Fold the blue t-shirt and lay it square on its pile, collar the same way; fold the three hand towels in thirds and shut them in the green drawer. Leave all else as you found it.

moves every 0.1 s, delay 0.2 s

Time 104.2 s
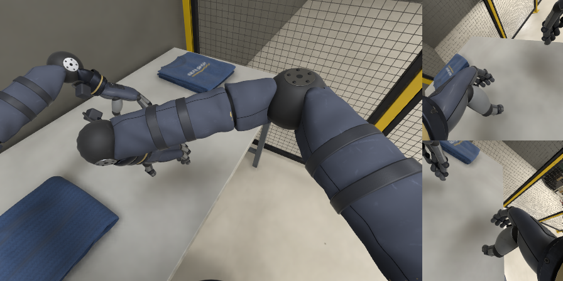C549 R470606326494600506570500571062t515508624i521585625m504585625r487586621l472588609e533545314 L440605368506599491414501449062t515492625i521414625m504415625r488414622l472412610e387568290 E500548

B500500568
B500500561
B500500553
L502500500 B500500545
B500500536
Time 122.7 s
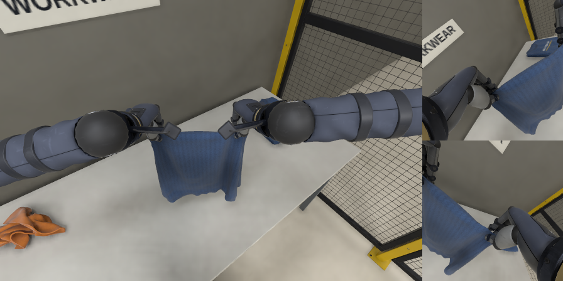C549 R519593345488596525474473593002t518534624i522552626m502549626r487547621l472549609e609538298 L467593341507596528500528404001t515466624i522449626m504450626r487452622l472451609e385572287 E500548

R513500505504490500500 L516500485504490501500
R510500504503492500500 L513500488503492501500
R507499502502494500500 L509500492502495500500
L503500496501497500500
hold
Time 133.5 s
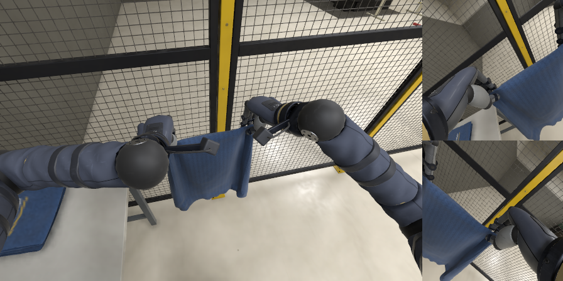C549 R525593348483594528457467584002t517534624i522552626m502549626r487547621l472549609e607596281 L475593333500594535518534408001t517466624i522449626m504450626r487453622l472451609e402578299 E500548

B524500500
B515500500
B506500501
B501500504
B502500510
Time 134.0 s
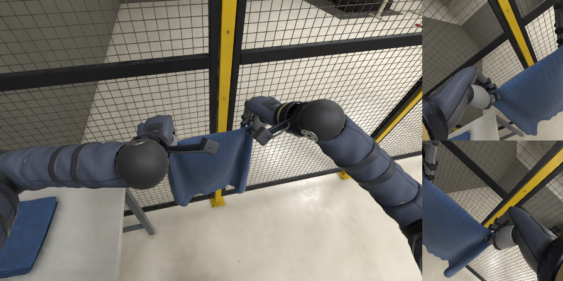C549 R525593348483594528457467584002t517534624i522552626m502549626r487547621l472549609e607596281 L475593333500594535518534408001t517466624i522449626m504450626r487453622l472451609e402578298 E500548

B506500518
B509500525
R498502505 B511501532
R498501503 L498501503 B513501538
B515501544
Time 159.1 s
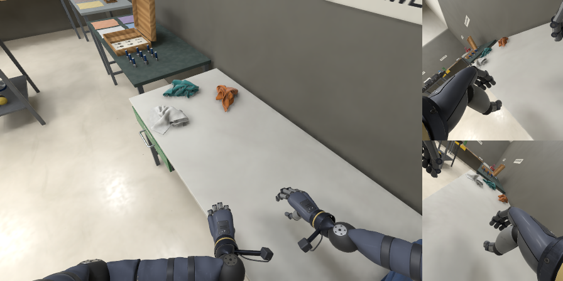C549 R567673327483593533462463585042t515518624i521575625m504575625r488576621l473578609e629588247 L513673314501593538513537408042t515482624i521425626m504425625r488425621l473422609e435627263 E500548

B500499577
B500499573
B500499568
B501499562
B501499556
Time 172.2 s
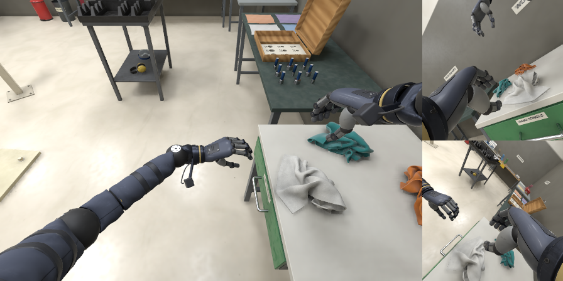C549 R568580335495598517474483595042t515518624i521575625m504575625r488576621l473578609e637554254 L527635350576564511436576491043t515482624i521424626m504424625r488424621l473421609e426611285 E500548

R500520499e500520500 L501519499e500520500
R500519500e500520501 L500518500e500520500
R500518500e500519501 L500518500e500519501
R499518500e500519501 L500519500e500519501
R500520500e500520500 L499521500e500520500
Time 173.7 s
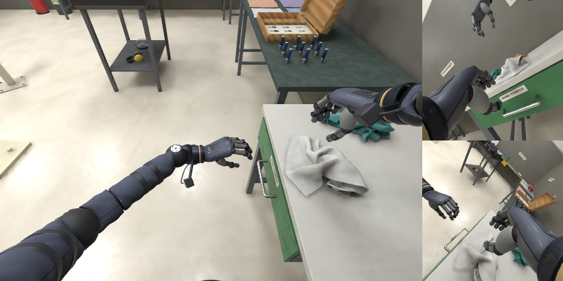C549 R568580335495598517474483595042t515518624i521575625m504575625r488576621l473578609e637554253 L527635350576564511436576491043t515482624i521424626m504424625r488424621l473421609e426611285 E500548

R500519500e500520501 L500519499e500520500
R500519500e500520500 L500519499e500520500
R500518500e500519501 L500517500e499519501
R500513500e500519502 L500514500e497518502
R500510500e500514502 L500510500e498513501
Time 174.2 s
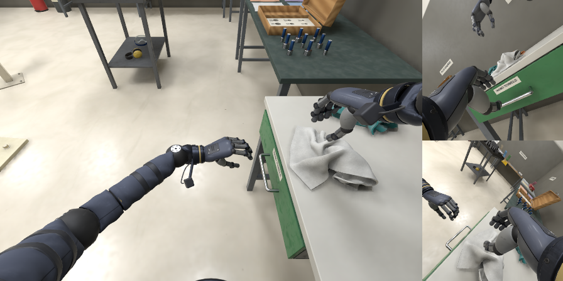C549 R568580335495598517474483595042t515518624i521575625m504575625r488576621l473578609e637554254 L527635350576564511436576491043t515482624i521424626m504424625r488424621l473421609e426611285 E500548

R499506500e500507501 L500506500e500507500
hold
hold
hold
hold
L505504500500501500500t500495500i500506500m500505500r500505500l500504500
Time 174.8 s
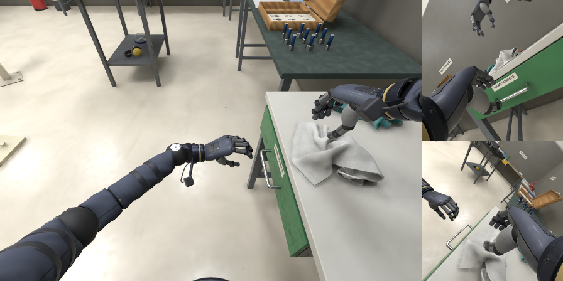C548 R568578335495598517474483595042t515518624i521575625m504575625r488576621l473578609e637555254 L527633350576564511436576491043t515482624i521424626m504424625r488424621l473421609e425612286 E500548

L511508500500503500500
L516511500500504500500m500505500l500504500
L520514501500504500500m500501500r500502500l500503500
L521516501500504500500t500491499i500506499m500502500
L521516501500504500500t500499500i500502500m500501500
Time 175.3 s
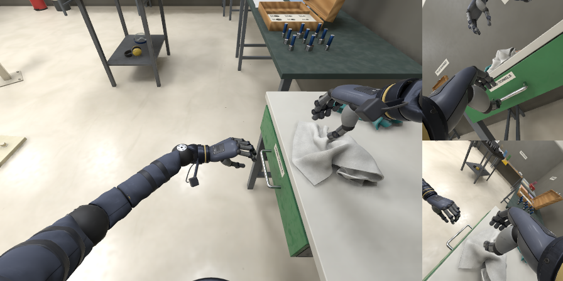C549 R568578335495598517474483595042t515518624i521575625m504575625r488576621l473578609e637555254 L533637350576564508436577494033t515478624i521430626m504429625r488428621l473426609e431612287 E500548

L520517501t500493499i500504499m500503499
L520516501t500503501i500497500m500500501
L516513500m500499500
L510509500
L505505501
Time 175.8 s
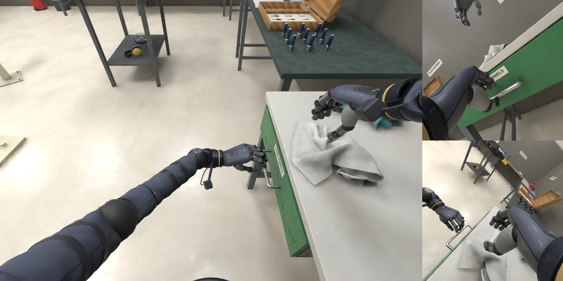C549 R568578335495598517474483595042t515518624i521575625m504575625r488576621l473578609e637555254 L544646350577564504436577497027t515474624i521432625m504431625r488429621l473427609e447611290 E500548

hold
hold
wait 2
L501501499
L503503499e502496504
L504504500500501500500e504495505
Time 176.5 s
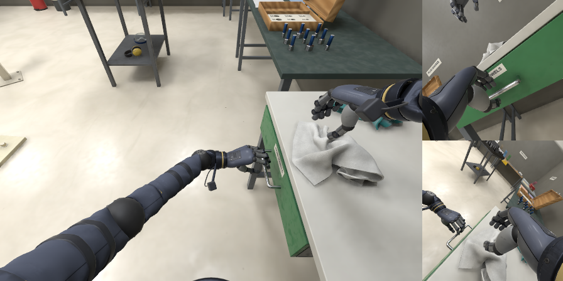C549 R568578335495598517474483595042t515518624i521575625m504575625r488576621l473578609e637555254 L546648351577564504436577496031t515476625i521430625m504430625r488429621l473427609e451610291 E500548

L504503501e506496504
R500500500 L505503500e506497502
L504503500e507497501
L504504500e508497501
L504504500e507497501
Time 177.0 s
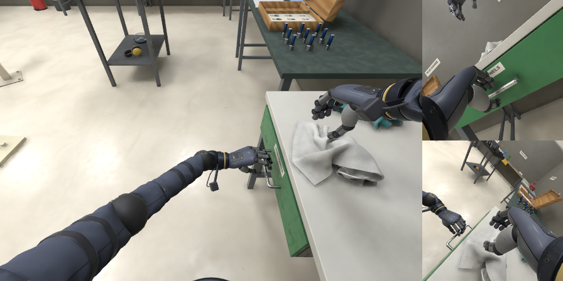C549 R568578335495598517474483595042t515518624i521575625m504575625r488576621l473578609e637555254 L548649351577564503436577497031t515476625i521430625m504430625r488429621l473427609e454608293 E500548

L504504500e506497502
L504503500e506496502
Le504497501
hold
L500500500
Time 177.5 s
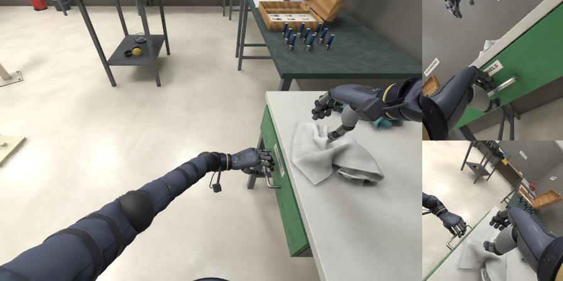C549 R568578335495598517474483595042t515518624i521575625m504575625r488576621l473578609e637555254 L550651350577564503436577497031t515476625i521430625m504430625r488429621l473427609e458606293 E500548

hold
L500500500
Lt500494500i500504500m500505500r500504500l500504500
hold
Lt500494500i500504500r500504500l500505500
Lt500495500i500504500m500505500r500504500l500505500
Lt500495500i500504500r500504500l500505500
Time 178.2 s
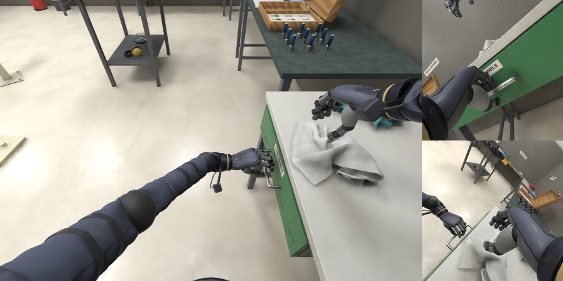C549 R568578335495598517474483595042t515518624i521575625m504575625r488576621l473578609e637555254 L550652351577564504436577497024t515472625i521433625m504433625r488432621l472430609e458606294 E500548

Lt500495500i500504500m500505500r500504500l500506500
Lt500495500i500504500m500505500r500504500l500506500
Lt500495500i500504500m500505500r500504500l500506500
Lt499495500i500505500m500505500r500504500l500506500
Lt499495500i500505500m500505500r500505500l500506500
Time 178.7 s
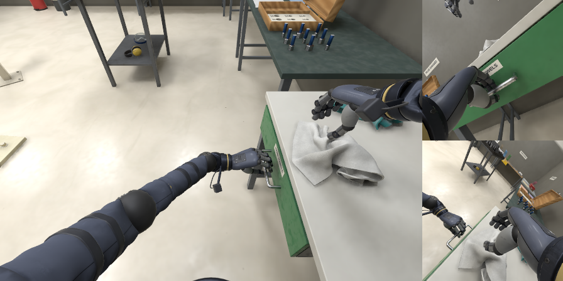C549 R568578335495598517474483595042t515518624i521575625m504575625r488576621l473578609e637555254 L550652351577564503436577497010t516465625i521439625m504440625r488438621l472438609e458606294 E500548

Lt500499499i500505500m500505500r500499500l500503500
Li500505500m500500499r500499500l501500499
Lt501490497i500503499m500502499r500502499l501502499
Lt502475491i499510495m501506497
Lt504464482i499517491m501510495r500504498
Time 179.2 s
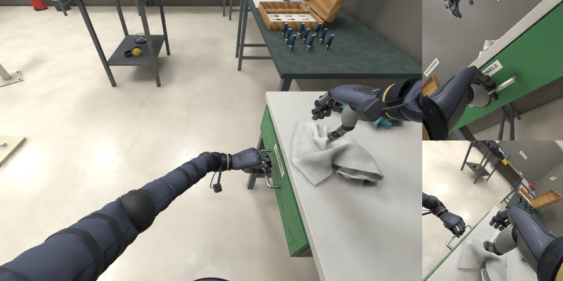C548 R568578335495598517474483595042t515518624i521575625m504575625r488576621l473578609e637555254 L551652351577564504436577497003t515463625i521445626m504445626r487440622l472443610e458606294 E500548

Lt505461478i499520490m501511494r501505498l501503499
Lt505463479i498519491m500510495l501504499
hold
Lt505464480
hold
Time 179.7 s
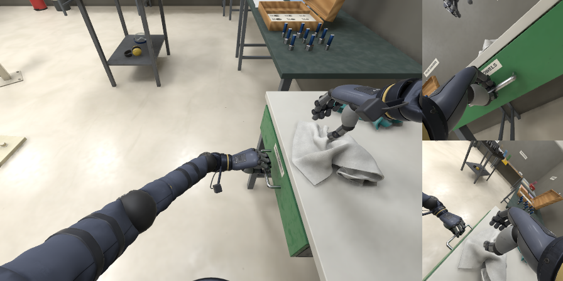C549 R568578335495598517474483595042t515518624i521575625m504575625r488576621l473578609e637555254 L551652350576564504436576498000t515458624i520446625m504447624r488441621l472443609e458606293 E500548

hold
L496498500t506463479r500504499l501503499
L492498500
L485498500
L479498500
L476498500
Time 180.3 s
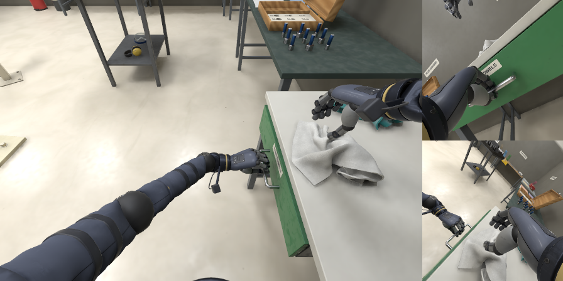C549 R568578335495598517474483595042t515518624i521575625m504575625r488576621l473578609e637555254 L549652350576564504436576498000t515458624i520446625m503447625r487441622l472442609e456607293 E500548

L476498500
L477498500
L477498500
L476498500
L476498500
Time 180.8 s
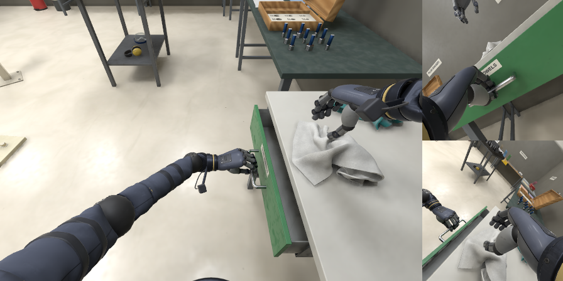C549 R568578335495598517474483595042t515518624i521575625m504575625r488576621l473578609e637555254 L537652350576564504436576498000t515458624i520446625m503447625r487441622l472442609e445609292 E500548

L476498500
L476498500
L476498500
L476498500
L476498500
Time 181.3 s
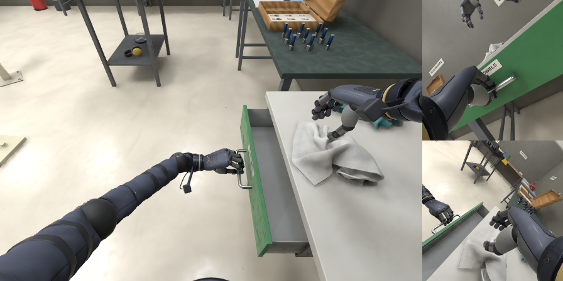C549 R568578335495598517474483595042t515518624i521575625m504575625r488576621l473578609e637555254 L525652350576564504436577498000t515458624i520446625m503447625r487442622l472442609e435610290 E500548

L476498500
L476498500
L476498500
L476498500
L476498500
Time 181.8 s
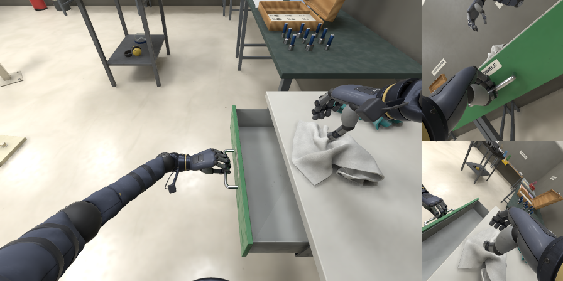C549 R568578335495598517474483595042t515518624i521575625m504575625r488576621l473578609e637555254 L512652350576564504436577498000t515458624i520446625m503447625r487442622l472442609e425610288 E500548

L476498500
L476498500
L476498500
L476498500
L476498500
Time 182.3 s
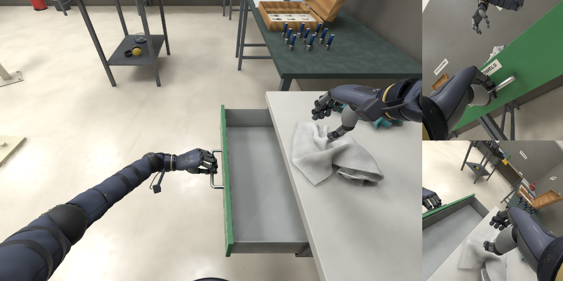C549 R568578335495598517474483595042t515518624i521575625m504575625r488576621l473578609e637555254 L501652350576564504436577498000t515458624i520446625m503447625r487442622l472442609e420609286 E500548

L476498501
L479498500
L484498500
L490498500
hold
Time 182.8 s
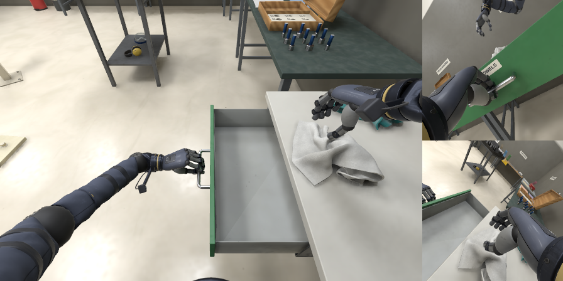C549 R568578335495598517474483595042t515518624i521575625m504575625r488576621l473578609e637555254 L490652350577564504436577498000t515458624i520446625m503447625r487442621l472442609e414608285 E500548

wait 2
L498498500
L495498500
L493498500
L492498500
L492498500
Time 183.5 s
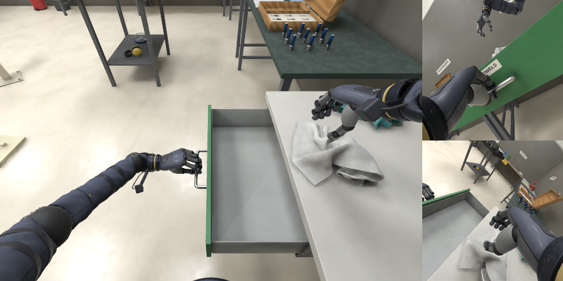C549 R568578335495598517474483595042t515518624i521575625m504575625r488576621l473578609e637555254 L488652350577564504436577498000t515458624i520446625m503447625r487442621l472442609e413607284 E500548

L492498500
L493498500
L493498500
L492498500
L492498500
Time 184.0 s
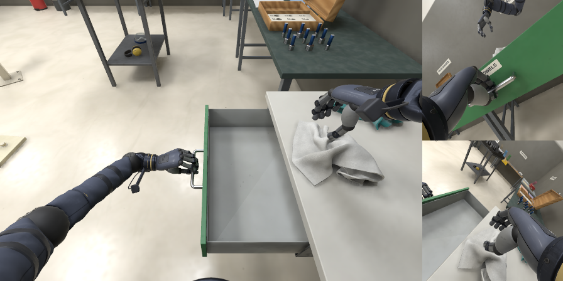C549 R568578335495598517474483595042t515518624i521575625m504575625r488576621l473578609e637555254 L484652350577564504436577498000t515458624i520446625m503447625r487442621l472442609e411607284 E500548

L492498500
L492498500
L492498500
L493498500
L493498500
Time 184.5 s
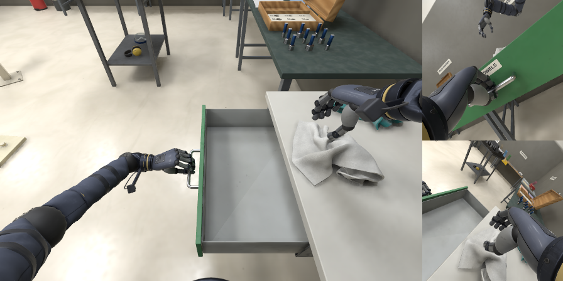C549 R568578335495598517474483595042t515518624i521575625m504575625r488576621l473578609e637555254 L481652350577564504436577498000t515458624i520446625m503447625r487442621l472442609e410606284 E500548

L492498500
L492498500
L492498500
L492498500
L492498500
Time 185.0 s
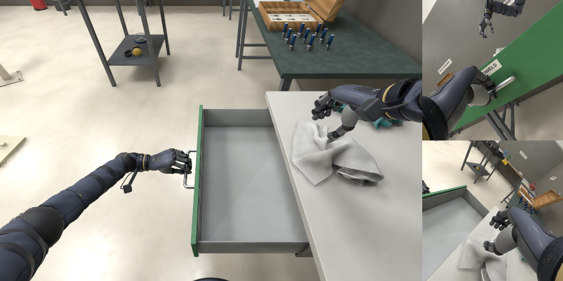C549 R568578335495598517474483595042t515518624i521575625m504575625r488576621l473578609e637555254 L478652350577564504436577498000t515458624i520446625m503447625r487442621l472442609e409606284 E500548

L492498500
L492498500
L493498500
L493498500
L492498500
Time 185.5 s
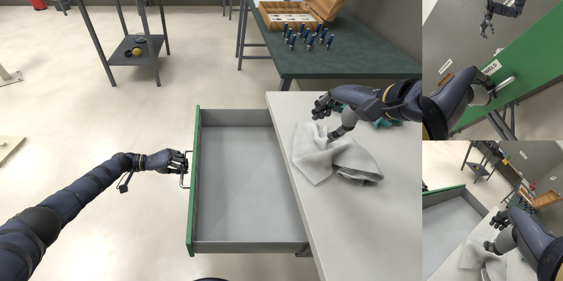C549 R568578335495598517474483595042t515518624i521575625m504575625r488576621l473578609e637555254 L475652350577564504436577498000t515458624i520446625m503447625r487442621l472442609e408606283 E500548

L492498500
L492498500
L492498500
L492498500
L493498500
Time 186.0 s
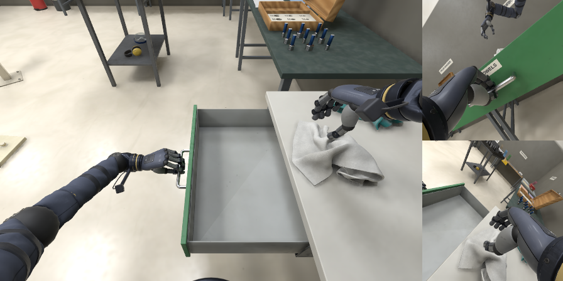C549 R568578335495598517474483595042t515518624i521575625m504575625r488576621l473578609e637555254 L472652350577564504436577498000t515458624i520446625m503447625r487442621l472442609e407605283 E500548

L493498500
L492498500
L492498500
L492498500
L492498500
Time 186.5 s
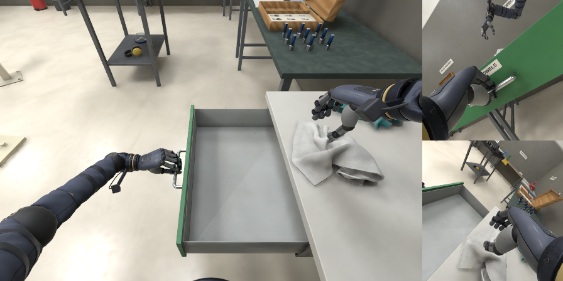C549 R568578335495598517474483595042t515518624i521575625m504575625r488576621l473578609e637555254 L469652350577564504436577498000t515458624i520446625m503447625r487442621l472442609e407605283 E500548

L492498500
L492498500
L493498500
L493498500
L492498500
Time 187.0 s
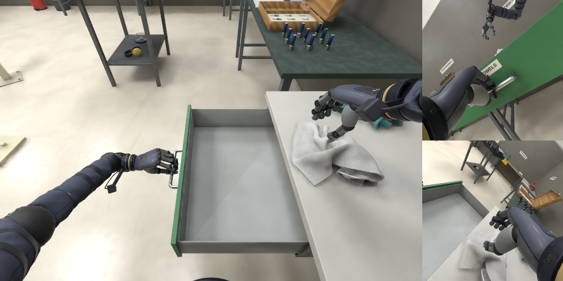C549 R568578335495598517474483595042t515518624i521575625m504575625r488576621l473578609e637555254 L466652350577564504436577498000t515458624i520446625m503447625r487442621l472442609e406604283 E500548

L492498500
L492498500
L493498500
L492498500
L492498500
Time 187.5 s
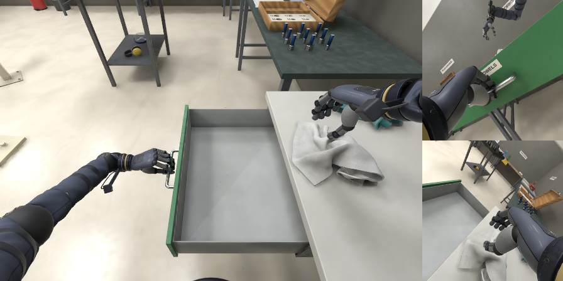C549 R568578335495598517474483595042t515518624i521575625m504575625r488576621l473578609e637555254 L463652350577564504436577498000t515458624i520446625m503448625r487442621l472442609e405603283 E500548

L492498500
L492498500
L492498500
L492498500
L492498500
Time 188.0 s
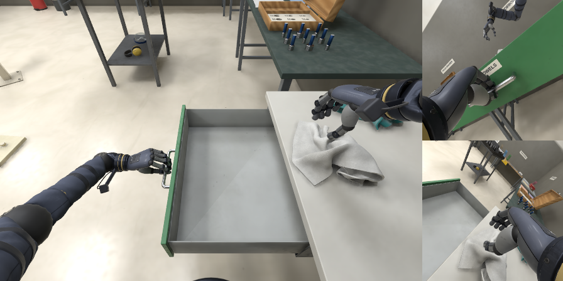C549 R568578335495598517474483595042t515518624i521575625m504575625r488576621l473578609e637555254 L460652350577564504436577498000t515458624i520446625m503448625r487442621l472442609e405603283 E500548

L492498500
L493498500
L493498500
L492498500
L492498500
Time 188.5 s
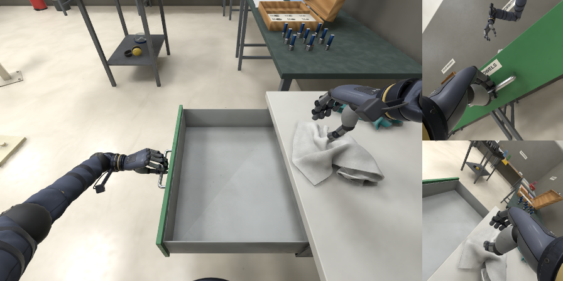C549 R568578335495598517474483595042t515518624i521575625m504575625r488576621l473578609e637555254 L456652350577564504436577498000t515458624i520446625m503448625r487442621l472442609e404602284 E500548

L500499500500500500500
hold
hold
hold
hold
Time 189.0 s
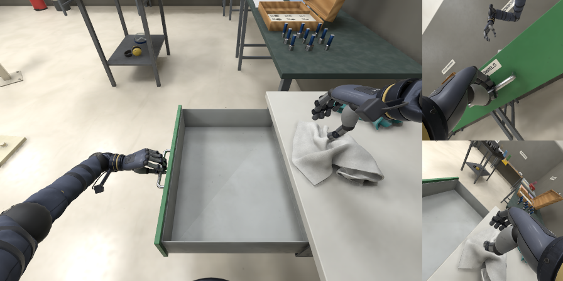C549 R568578335495598517474483595042t515518624i521575625m504575625r488576621l473578609e638555254 L456652350577564505436577499000t515458624i520446625m503448625r487442621l472442609e405602284 E500548

hold
L499498500498499500500t504470484i499515493m501506496l501502500
Lt501488496i500506498m500503499r500501500l500501500
Lt500501500i501500500m500499500r500499500l500499500
Lt500502500i501498500m500498500r500498500l500498500
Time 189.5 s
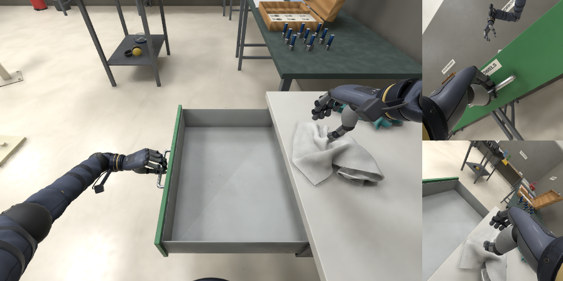C549 R568578335495598517474483595042t515518624i521575625m504575625r488576621l473578609e637555254 L456652350577564504436577498000t515458624i520446625m504448625r487442621l472442609e404602284 E500548

Lt500502500i500497500m500497500r500497500
Lt500502500i500496500m500496500r500496500l500498500
Lt500511499i500488500m500487500r500490500l500493500
L500500500t501520499i501484500m500485499r500488500l500487500
Lt500516499i501488500m500486500r500490500l501489500
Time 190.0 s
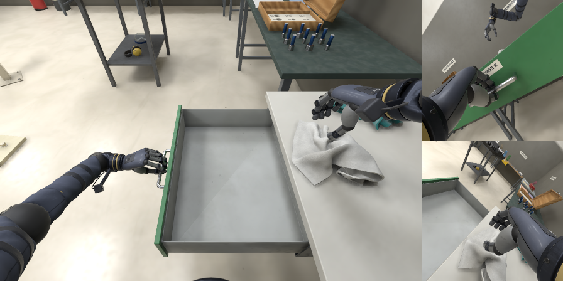C549 R568578335495598517474483595042t515518624i521575625m504575625r488576621l473578609e637555254 L456652350577564504436577497004t515462625i520443625m503444625r487439622l472440610e404602284 E500548

Lt500508500m500493500r500496500l501491499
hold
Lm501500500l500498500
hold
hold
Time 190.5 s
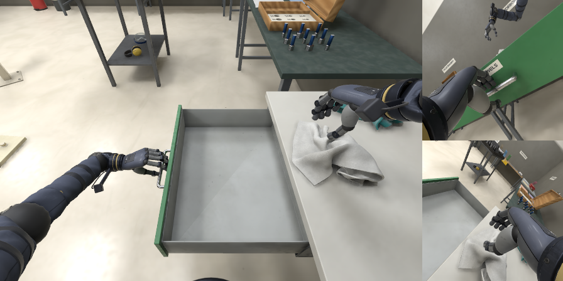C549 R568578335495598517474483595042t515518624i521575625m504575625r488576621l473578609e637555254 L456652350577564504436577497036t515479624i521428625m504427625r487427622l473425609e404602284 E500548

L493496499
L486491499501501500500
L483485499501500501500
L485479498500499502500
L490474496499498503500
L494470496499497504500
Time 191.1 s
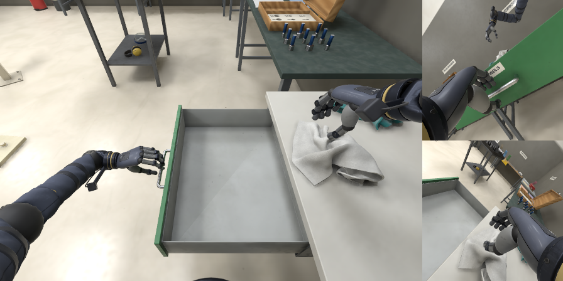C549 R568578335495598517474483595042t515518624i521575625m504575625r488576621l473578609e637555254 L451648350576565504435576498036t515479624i521428625m504428625r487427622l473425609e400600283 E500548

L498468496499495506500
L500468495498494507500
L503469495498493507500
L506470496498492508500
L508470496498492508500
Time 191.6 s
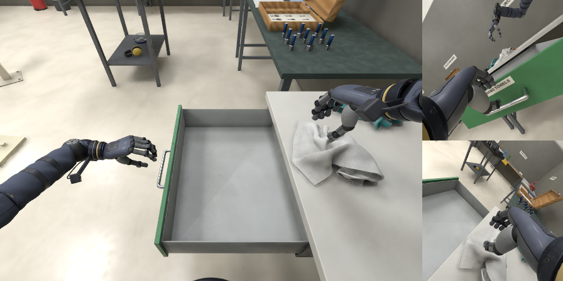C549 R568578335495598517474483595042t515518624i521575625m504575625r488576621l473578609e637555254 L448632348569572508428569491036t515479624i521428625m504428625r487427622l473425609e384592273 E500548

L510470495498492508500
L513471496499492509500
L515472496499492509500
L513478497499494506500
L509485498499496504500
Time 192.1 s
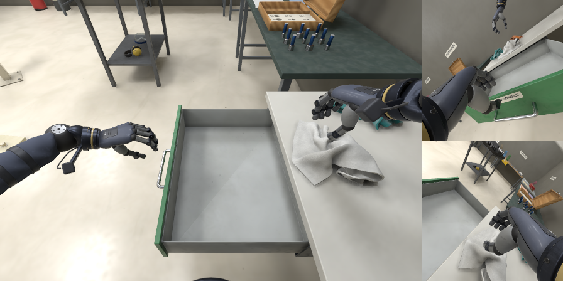C548 R568578335495598517474483595042t515518624i521575625m504575625r488576621l473578609e637555254 L452617346554583515420556477036t515479624i521428625m504428625r487427622l473425609e374579266 E500548

L504492499499498502500
hold
hold
hold
R500496500e500496500 L501496500e500496500
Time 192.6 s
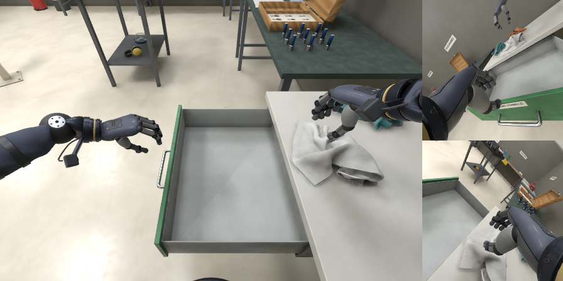C549 R568578335495598517474483595042t515518624i521575625m504575625r488576621l473578609e637555254 L456610345547587517418550471036t515479624i521428625m504428625r487427622l473425609e372572266 E500548

R500489500e500489500 L501489500e500489500
R500482500e500482500 L500482500e500482500
R500476499e500479501 L500476499e500478500
R500472499e500478502 L500472499e499476500
R500477500e500480501 L500477500e499479500
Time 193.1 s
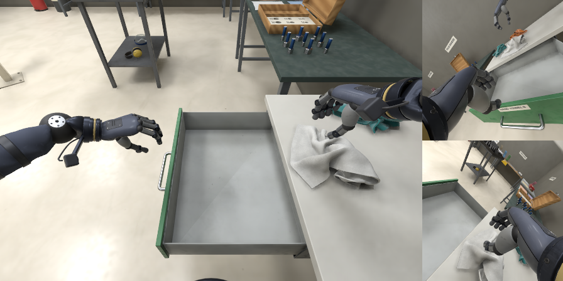C549 R568578335495598517474483595042t515518624i521575625m504575625r488576621l473578609e637556254 L456609345547587517418550471036t515479624i521428625m504428625r487427622l473425609e372574266 E500548

R500483501e500482500 L500483500e500482500
R500482500e500482500 L500482500e500482500
R500482500e500482500 L500482500e500482500
R500482499e500482500 L500482500e500482500
R500482500e500482500 L500483500e500482500
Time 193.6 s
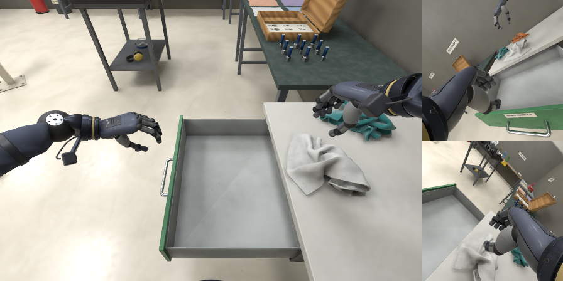C549 R568576335495598517474483595042t515518624i521575625m504575625r488576621l473578609e637555255 L456607345547587517418550471036t515479624i521428625m504428625r487427622l473425609e372573266 E500548

R500482500e500482500 L500482500e500482500
R500484500e500482499 L500484500e500483499
R500490500e501483497 L500490500e501486499
hold
L500499500
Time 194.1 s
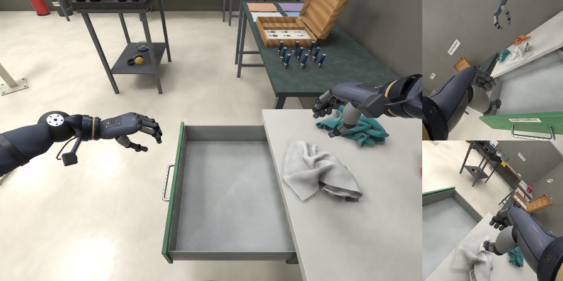C549 R568577335495598517474483595042t515518624i521575625m504575625r488576621l473578609e637556255 L456609345547587517418550471036t515479624i521428625m504428625r487427622l473425609e372573266 E500548

hold
R500498500
hold
B500500498
B500500492
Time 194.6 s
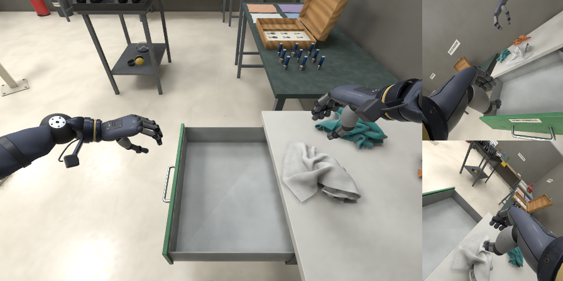C549 R568578335495598517474483595042t515518624i521575625m504575625r488576621l473578609e637555254 L456610345547587517418550471036t515479624i521428625m504428625r487427622l473425609e372573266 E500548

B500500480
R501500500 L501500500 B500500468
B500500458
R502500499 L502500500 B500500449
B500500440
